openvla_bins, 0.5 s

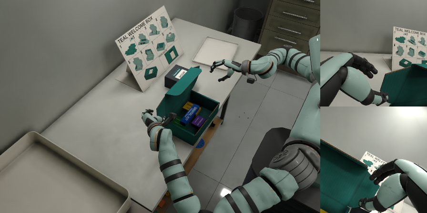R 248 -139 1215, -62 50 60, -65 -76 -4, 41, tips 12 13 104, 18 66 106, 4 66 105. L -12 33 1087, 38 -18 91, 89 35 -30, 41, tips 12 -12 104, 17 -66 105, 3 -66 105. Base. Camera 1860, 0 -68 -73

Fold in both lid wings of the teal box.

137 108 161 67 141 108 129 128 128 128 128 128 128 128 128 128 126 111 146 125 128 125 130 128 128 128 128 128 128 128 128 128 128 128 128
